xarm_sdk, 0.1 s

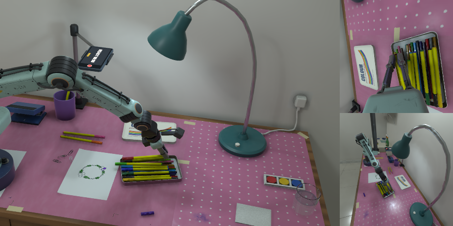R 515 174 48, 30 42 -86, 31 -89 -33, 6. Camera 615 -853 879, -8 83 -55, 99 14 7
arm.set_servo_cartesian([514.8, 174.4, 48.4, -158.9, -23.5, 10.4])
arm.set_gripper_position(59)

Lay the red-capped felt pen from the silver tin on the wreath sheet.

arm.set_servo_cartesian([514.8, 174.4, 56.3, -158.9, -23.6, 10.4])
arm.set_gripper_position(1)
